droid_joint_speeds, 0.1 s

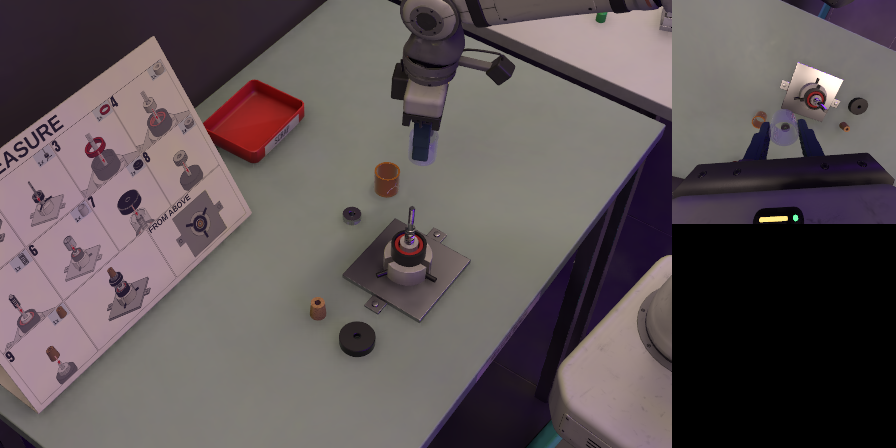R joints -21 4 111 0 65 -10, 449 151 190, 1 -1 -100, -52 86 -1, 37. Torso joints 415. Base. Camera -106 903 1108, 45 -47 -76, -73 -69 0

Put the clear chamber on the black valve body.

[-0.49, -0.04, 0.05, 0.00, -0.01, 0.49, 0.71, 0.000, 0.000, 0.000, 0.00]
